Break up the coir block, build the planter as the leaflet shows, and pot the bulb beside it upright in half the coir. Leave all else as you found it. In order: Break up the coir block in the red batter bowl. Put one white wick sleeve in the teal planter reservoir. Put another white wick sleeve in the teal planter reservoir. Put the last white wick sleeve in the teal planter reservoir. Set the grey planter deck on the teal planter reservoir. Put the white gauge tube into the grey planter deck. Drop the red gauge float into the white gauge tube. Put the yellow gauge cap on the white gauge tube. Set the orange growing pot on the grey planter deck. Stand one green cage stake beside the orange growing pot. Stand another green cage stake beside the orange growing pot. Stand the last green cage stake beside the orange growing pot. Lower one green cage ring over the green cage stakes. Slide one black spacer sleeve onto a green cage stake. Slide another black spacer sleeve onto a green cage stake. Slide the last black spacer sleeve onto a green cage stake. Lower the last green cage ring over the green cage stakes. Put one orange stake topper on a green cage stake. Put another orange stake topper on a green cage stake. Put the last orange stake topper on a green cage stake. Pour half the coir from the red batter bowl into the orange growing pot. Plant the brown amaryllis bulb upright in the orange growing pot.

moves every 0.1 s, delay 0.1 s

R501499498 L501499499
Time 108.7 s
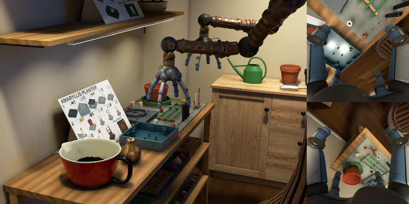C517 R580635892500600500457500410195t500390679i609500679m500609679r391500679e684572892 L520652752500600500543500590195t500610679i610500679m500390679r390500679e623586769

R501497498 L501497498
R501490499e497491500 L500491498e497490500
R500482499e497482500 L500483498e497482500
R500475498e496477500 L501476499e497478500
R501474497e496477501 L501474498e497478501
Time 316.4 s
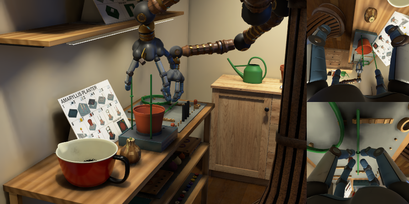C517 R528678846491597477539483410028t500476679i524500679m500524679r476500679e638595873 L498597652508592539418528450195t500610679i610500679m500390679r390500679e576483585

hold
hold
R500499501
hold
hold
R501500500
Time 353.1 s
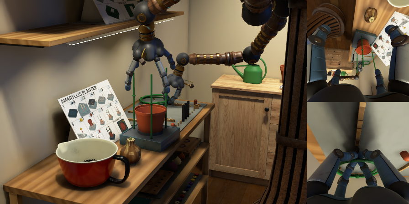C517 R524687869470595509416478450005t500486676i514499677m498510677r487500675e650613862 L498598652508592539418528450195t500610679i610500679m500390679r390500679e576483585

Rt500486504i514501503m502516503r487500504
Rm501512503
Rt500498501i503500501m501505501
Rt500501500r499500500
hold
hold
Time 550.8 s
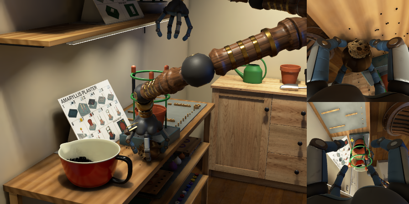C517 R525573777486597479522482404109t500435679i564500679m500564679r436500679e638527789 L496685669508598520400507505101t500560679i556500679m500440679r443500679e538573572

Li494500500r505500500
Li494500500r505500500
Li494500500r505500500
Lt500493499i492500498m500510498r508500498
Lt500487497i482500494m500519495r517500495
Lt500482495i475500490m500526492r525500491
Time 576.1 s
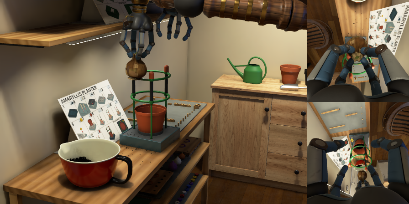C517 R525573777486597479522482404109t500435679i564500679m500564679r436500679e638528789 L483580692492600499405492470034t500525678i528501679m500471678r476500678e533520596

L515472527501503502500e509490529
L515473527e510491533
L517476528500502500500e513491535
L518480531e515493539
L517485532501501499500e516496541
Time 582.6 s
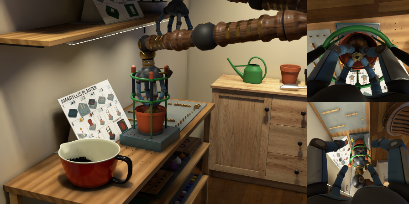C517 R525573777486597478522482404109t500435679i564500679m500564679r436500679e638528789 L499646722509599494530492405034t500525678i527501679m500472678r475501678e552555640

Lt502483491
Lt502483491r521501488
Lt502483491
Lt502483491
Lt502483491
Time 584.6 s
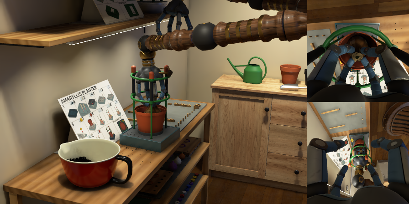C517 R525573777486597478522482404109t500435679i564500679m500564679r436500679e638528789 L499646722509599494530492405034t500525678i527501679m500472678r475501678e552555640

Lt502483491
Lt502483491
Lt502483491
Lt502483491
Lt502483491
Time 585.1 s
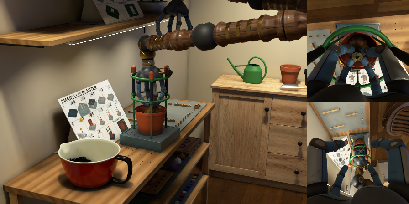C517 R525573777486597478522482404109t500435679i564500679m500564679r436500679e638528789 L499646722509599494530492405034t500525678i527501679m500472678r475501678e552555640

Lt502483491
Lt502483491
Lt502483491
Lt502483491
Lt502483491
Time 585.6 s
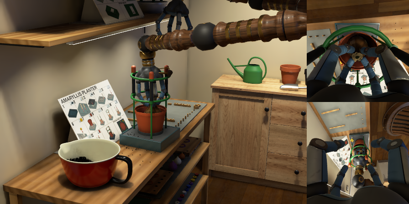C517 R525573777486597478522482404109t500435679i564500679m500564679r436500679e638528789 L499646722509599494530492405034t500525678i527501679m500472678r475501678e552555640

Lt502483491
Lt502483491
Lt502483491
Lt502483491
Lt502483491
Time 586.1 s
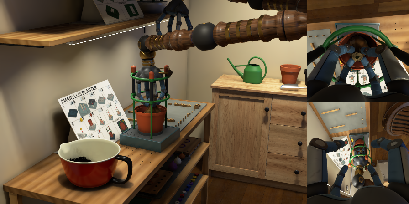C517 R525573777486597478522482404109t500435679i564500679m500564679r436500679e638528789 L499646722509599494530492405034t500525678i527501679m500472678r475501678e552555640

Lt502483491
Lt502483491
Lt502483491
Lt502483491
Lt502483491
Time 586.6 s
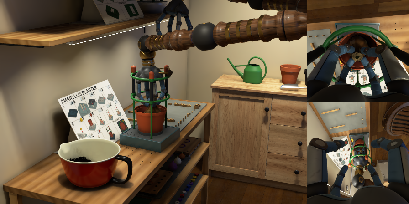C517 R525573777486597478522482404109t500435679i564500679m500564679r436500679e638528789 L499646722509599494530492405034t500525678i527501679m500472678r475501678e552555640

Lt502483491
Lt502483491
Lt502483491
Lt502483491
Lt502483491i470501483
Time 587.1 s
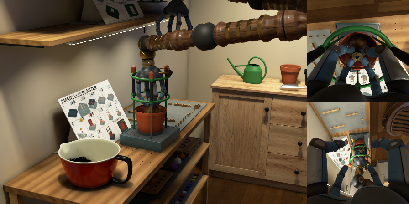C517 R525573777486597478522482404109t500435679i564500679m500564679r436500679e638528789 L499646722509599494530492405034t500525678i527501679m500472678r475501678e552555640

Lt502483491
Lt502483491
Lt502483491
Lt502483491
Lt502483491
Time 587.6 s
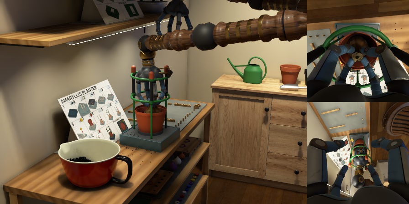C517 R525573777486597478522482404109t500435679i564500679m500564679r436500679e638528789 L499646722509599494530492405034t500525678i527501679m500472678r475501678e552555640

Lt502483491
Lt502483491
Lt502483491r520501489
Lt502483491
L502499496500499499500t502483491
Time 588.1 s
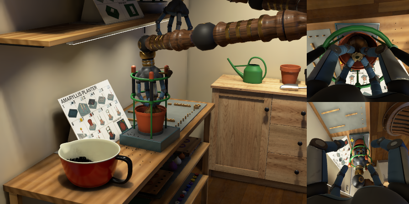C517 R525573777486597478522482404109t500435679i564500679m500564679r436500679e638528789 L499646722509599494530492405034t500525678i527501679m500472678r475501678e552555640

L502501496499499499500t502483491
L503502496499500499500t502483491
L505502494499500498500t502483491e531502536
Lt502483491e528502531
Lt502483491
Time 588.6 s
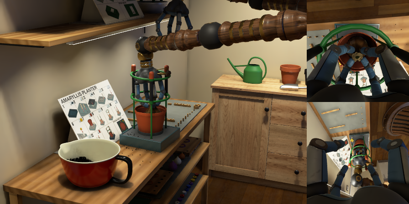C517 R525573777486597479522482404109t500435679i564500679m500564679r436500679e638527789 L498648721512599493530490405034t500525678i527501679m500472678r475501678e560556650

Lt502483491
Lt502483491
Lt502483491e504502503
L505498494t502483491
Lt502483491
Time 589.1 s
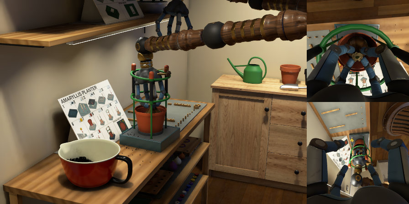C517 R525573777486597479522482404109t500435679i564500679m500564679r436500679e638528789 L499648721512599493530489405034t500525678i527501679m500472678r475501678e564556654

Lt502483491
Lt502483491
Lt502483491
Lt502483491
Lt502483491
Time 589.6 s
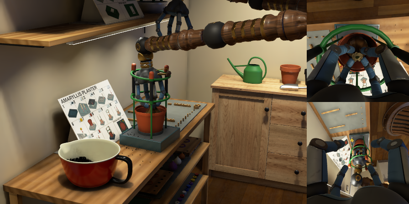C517 R525573777486597479522482404109t500435679i564500679m500564679r436500679e638528789 L499648721512599493530489405034t500525678i527501679m500472678r475501678e564556654

Lt502483491
Lt502483491
Lt502483491
Lt502483491
Lt502483491
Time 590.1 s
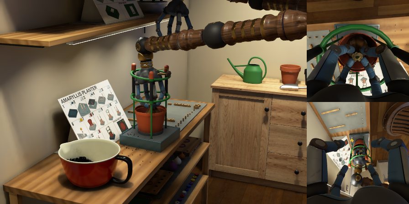C517 R525573777486597478522482404109t500435679i564500679m500564679r436500679e638528789 L499648721512599493530489405034t500525678i527501679m500472678r475501678e564556654

Lt502483491
Lt502483491
Lt502483491
Lt502483491
Lt502483491
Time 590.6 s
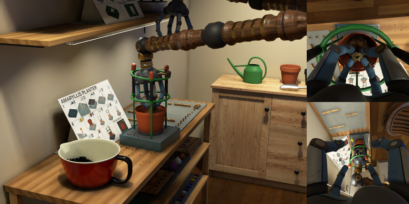C517 R525573777486597478522482404109t500435679i564500679m500564679r436500679e638528789 L499648721512599493530489405034t500525678i527501679m500472678r475501678e564556654

Lt502483491
Lt502483491
Lt502483491
Lt502483491
Lt502483491i471502483
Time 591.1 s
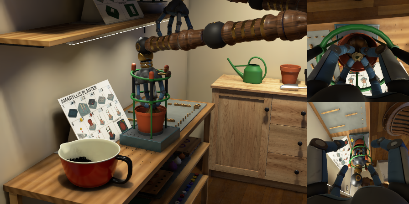C517 R525573777486597479522482404109t500435679i564500679m500564679r436500679e638528789 L499648721512599493530489405034t500525678i527501679m500472678r475501678e564556654

Lt502483491
Lt502483491i470502483
Lt502483491
Lt502483491
Lt502483491
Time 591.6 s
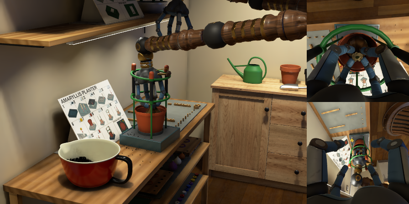C517 R525573777486597478522482404109t500435679i564500679m500564679r436500679e638528789 L499648721512599493530489405034t500525678i527501679m500472678r475501678e564556654

Lt502483491
Lt502483491
Lt502483491
Lt502483491
Lt502483491
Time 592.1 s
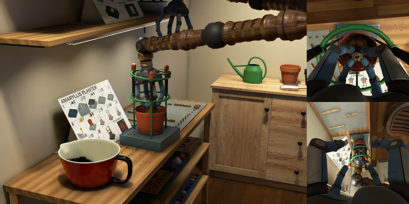C517 R525573777486597479522482404109t500435679i564500679m500564679r436500679e638528789 L499648721512599493530489405034t500525678i527501679m500472678r475501678e564556654

Lt502483491
Lt502483491
Lt502483491
Lt502483491
Lt502483491
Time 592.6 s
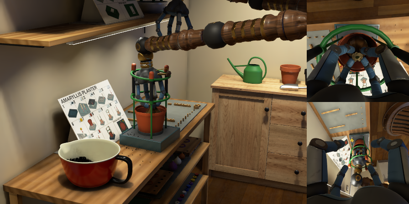C517 R525573777486597479522482404109t500435679i564500679m500564679r436500679e638528789 L499648721512599493530489405034t500525678i527501679m500472678r475501678e564556654

Lt502483491i471502483
Lt502483491
Lt502483491
Lt502483491i470502483
Lt502483491r519501490
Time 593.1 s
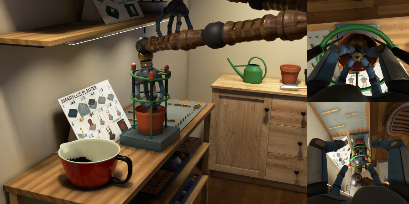C517 R525573777486597479522482404109t500435679i564500679m500564679r436500679e638528789 L499648721512599493530489405034t500525678i527501679m500472678r475501678e564556654

Lt502483491
Lt502483491
Lt502483491
Lt502483491
Lt502483491
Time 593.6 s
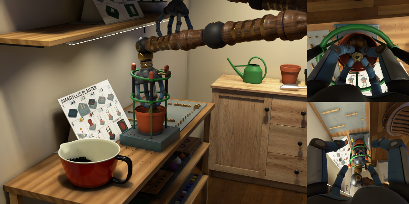C517 R525573777486597479522482404109t500435679i564500679m500564679r436500679e638528789 L499648721512599493530489405034t500525678i527501679m500472678r475501678e564556654

Lt502483491
Lt502483491
Lt502483491
Lt502483491
Lt502483491
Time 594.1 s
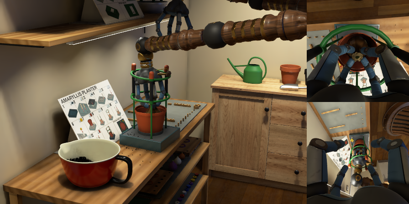C517 R525573777486597479522482404109t500435679i564500679m500564679r436500679e638528789 L499648721512599493530489405034t500525678i527501679m500472678r475501678e564556654

Lt502483491i471502483
Lt502482491
Lt502482491
Lt502482491i470502483
Lt502482490
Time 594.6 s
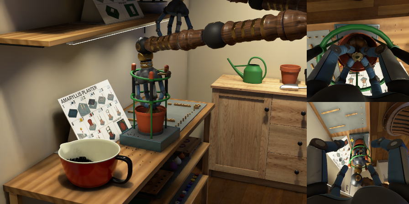C517 R525573777486597479522482404109t500435679i564500679m500564679r436500679e638528789 L499648721512599493530489405034t500525679i527501679m500472678r475501678e564556654

Lt502482490
Lt502482490
Lt502482490
Lt502482490
Lt502482490
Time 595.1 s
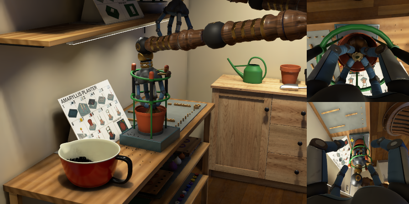C517 R525573777486597478522482404109t500435679i564500679m500564679r436500679e638528789 L499648721512599493530489405034t500525678i527501679m500472678r475501678e564556654

Lt502483490
Lt502483490
Lt502482490i471502483
Lt502482490
Lt502482491
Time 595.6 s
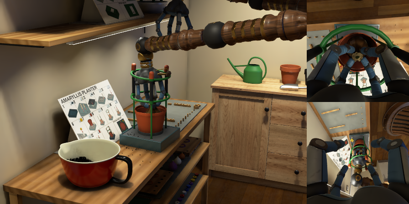C517 R525573777486597479522482404109t500435679i564500679m500564679r436500679e638528789 L499648721512599493530489405034t500525678i527501679m500472678r475501678e564556654

Lt502482491
Lt502482491
Lt502482490i470502483
Lt502482490
Lt502482490r519501490
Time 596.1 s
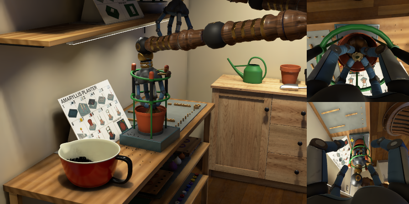C517 R525573777486597479522482404109t500435679i564500679m500564679r436500679e638528789 L499648721512599493530489405034t500525678i527501679m500472678r475501678e564556654

Lt502482490
Lt502482490i471502483
Lt502482490
Lt502482490
Lt502482490
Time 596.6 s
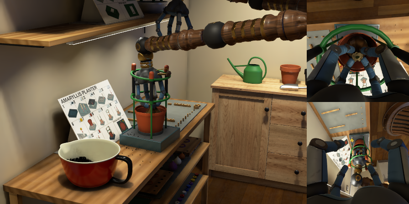C517 R525573777486597479522482404109t500435679i564500679m500564679r436500679e638528789 L499648721512599493530489405034t500525678i527501679m500472678r475501678e564556654

Lt502482490
Lt502482490
Lt502482490
Lt502483491i472501484m502523487r518502491
L505498494t501492496i486501493m501512494r509501496
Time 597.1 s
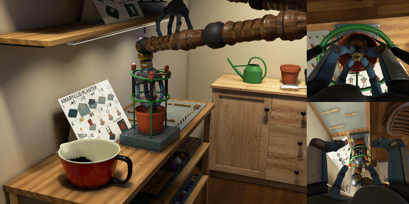C517 R525573777486597478522482404109t500435679i564500679m500564679r436500679e638528789 L499648721512599493530489405034t500525678i527501679m500472678r475501678e564556654

Lt500501500i500500501m500500501r500499500
Li501500500m500499500r499500500
Lt500501500i501500500m500498500r499500500
Lt500502499i501500499m500498499r498500499
Lt500502499i502500499m500498499r497500499
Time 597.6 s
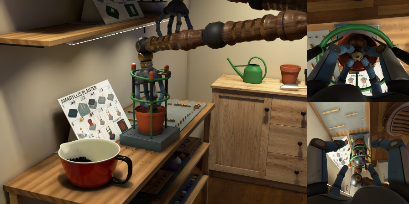C517 R525573777486597478522482404109t500435679i564500679m500564679r436500679e638528789 L499648721512599493531489405038t500528679i529501680m500470679r473501679e564556655

Lt500502500r498500500
Lm500501500
Lm500502500
hold
hold
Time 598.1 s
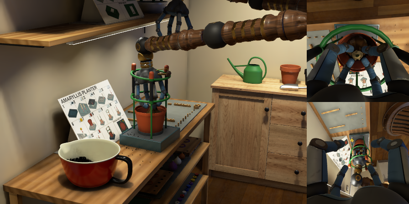C517 R525573777486597479522482404109t500435679i564500679m500564679r436500679e638528789 L499648721512599493531489405041t500530679i531501679m500469678r471501679e564556655

hold
hold
hold
hold
hold
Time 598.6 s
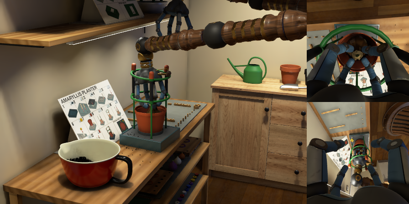C517 R525573777486597479522482404109t500435679i564500679m500564679r436500679e638528789 L499648721512599493531489405040t500530679i532501679m500470678r471501679e564556655

hold
hold
hold
hold
hold
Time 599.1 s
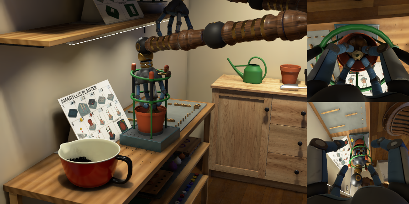C517 R525573777486597479522482404109t500435679i564500679m500564679r436500679e638528789 L499648721512599493531489405040t500530679i532501679m500470678r471501679e564556655

hold
hold
hold
hold
hold
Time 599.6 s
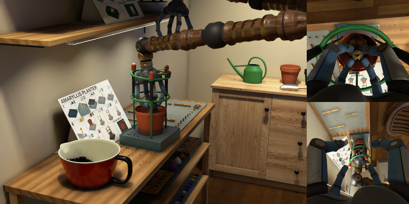C517 R525573777486597479522482404109t500435679i564500679m500564679r436500679e638528789 L499648721512599493531489405040t500530679i532501679m500470678r471501679e564556655

hold
hold
hold
hold
hold
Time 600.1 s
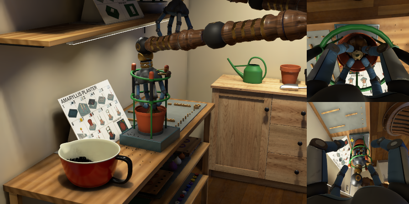C517 R525573777486597479522482404109t500435679i564500679m500564679r436500679e638528789 L499648721512599493531489405040t500530679i532501679m500470678r471501679e564556655

hold
hold
hold
hold
hold
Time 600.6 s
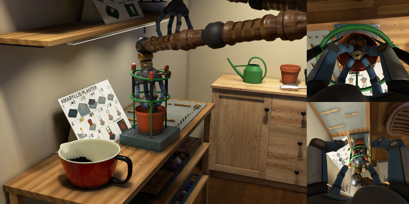C517 R525573777486597479522482404109t500435679i564500679m500564679r436500679e638528789 L499648721512599493531489405040t500530679i532501679m500470678r471501679e564556655

hold
L506496495e490501491
L506494495e484499485
L505493494t500501500m500500501r498499500e486499485
L506493494i500499500m500499501e490499490
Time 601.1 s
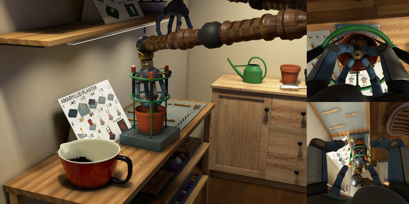C517 R525573777486597479522482404109t500435679i564500679m500564679r436500679e638527789 L499647721512599492530489405040t500530679i531501679m500470678r471501679e560555650

hold
hold
Lm500499500
Lt500495500i494499500m500504500r505499500
hold
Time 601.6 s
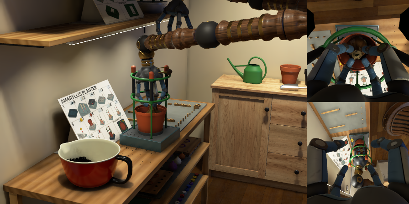C517 R525573777486597478522482404109t500435679i564500679m500564679r436500679e638528789 L500646721512599493531489405042t500531679i531501679m500469678r469501679e556555645

Li494500500r505500500
Lt500496500i495500499m500504500r505500500
Lt500499499i497500498m500502499r503500499
Lt500494497i489500495m500510496r510500495
Lt500496498i492500496m500507496r507500496
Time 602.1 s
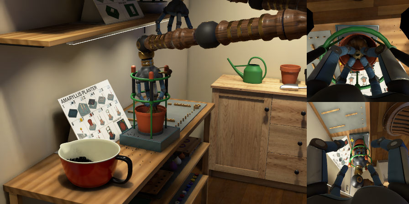C517 R525573777486597479522482404109t500435679i564500679m500564679r436500679e638528789 L500646721512599493531489405030t500525678i523500678m500475678r476500679e556555645

Li495500498m500505498r505500498
hold
hold
L504499495
L504501495
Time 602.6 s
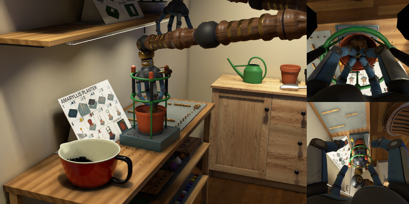C517 R525573777486597479522482404109t500435679i564500679m500564679r436500679e638527789 L500646721512599493531489405022t500521677i519500676m500479676r480500677e556555645

L504502495
L504503496
L505503496
L505504495
hold
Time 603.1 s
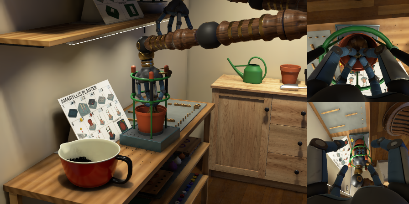C517 R525573777486597479522482404109t500435679i564500679m500564679r436500679e638527789 L499647721512599493531490405022t500521677i519500676m500479676r479500677e557555646

hold
L506502494
hold
hold
hold
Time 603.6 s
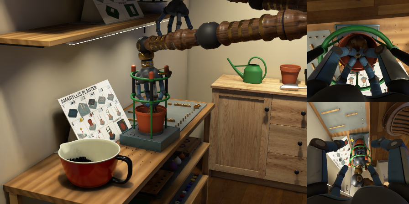C517 R525573777486597479522482404109t500435679i564500679m500564679r436500679e638528789 L499647721512599493531490405022t500521677i519500676m500479676r479500677e557555647

hold
hold
hold
hold
hold
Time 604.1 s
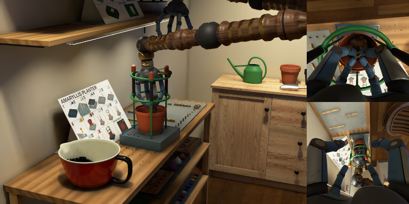C517 R525573777486597478522482404109t500435679i564500679m500564679r436500679e638528789 L499647721512599493531490405022t500521677i519500676m500479676r479500677e557555647

hold
hold
hold
hold
hold
